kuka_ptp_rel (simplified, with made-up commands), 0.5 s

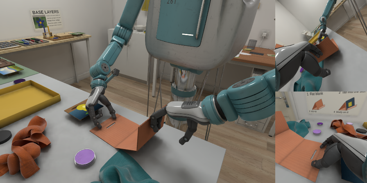R joints 12 23 -38 77 60 -25 11, 422 -77 16, -7 65 -76, 99 11 1, 38, tips 17 9 125, 16 81 126, 6 44 74. L joints 55 56 -95 94 130 -23 -82, 386 179 97, 7 -23 -97, -27 93 -24, 60, tips 15 -9 124, 21 -84 125, 4 -84 125. Torso joints 441. Base. Camera 715 365 420, -64 -61 -47, -70 71 2

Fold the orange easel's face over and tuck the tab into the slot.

R: PTP_REL {A1 -0.04, A2 -0.01, A3 0.02, A4 0.04, A5 -0.09, A6 0.01, A7 0.05}
R: GRIP(34.8)
R: SET_thumb({thumb_x -2.2, thumb_y 2.3, thumb_z -0.6})
L: PTP_REL {A1 7.70, A2 -5.12, A3 -8.32, A4 2.79, A5 -6.59, A6 6.35, A7 12.48}
L: GRIP(60.4)
